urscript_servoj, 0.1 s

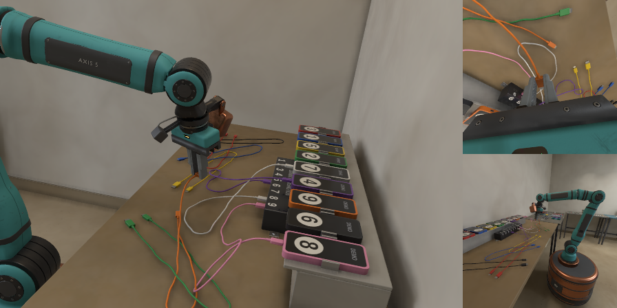R joints 6 -19 118 12 74 -56, 495 -6 139, 15 18 -97, -74 68 1, 15. Camera 494 -807 513, 8 92 -37, 99 -5 10
servoj([0.1118, -0.3249, 2.0524, 0.2010, 1.2843, -0.9842])
rq_move(220)

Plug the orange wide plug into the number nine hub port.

servoj([0.0508, -0.2518, 1.9987, 0.1388, 1.1829, -0.5769])
rq_move(254)
